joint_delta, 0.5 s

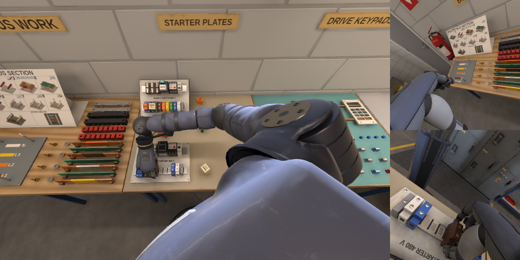R joints 38 26 -64 82 83 -84 -94, 387 -79 42, -1 -1 -100, -73 68 0, 30, tips 15 16 124, 15 77 125, 7 45 63, -10 43 56, -22 41 51. L joints 43 60 -10 118 62 -101 30, 494 359 431, 0 0 -100, -100 0 0, 96, tips 15 12 123, 21 -106 124, 4 -106 125, -13 -107 122, -28 -104 102. Torso joints 911. Base. Head -44 57. Camera 99 -48 728, 39 -37 -84, -69 -72 0

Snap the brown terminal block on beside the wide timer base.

R494490496469496509479485t503535490i504466490m500500500r500499500l501499501 L505496495494497500497500 B500500500
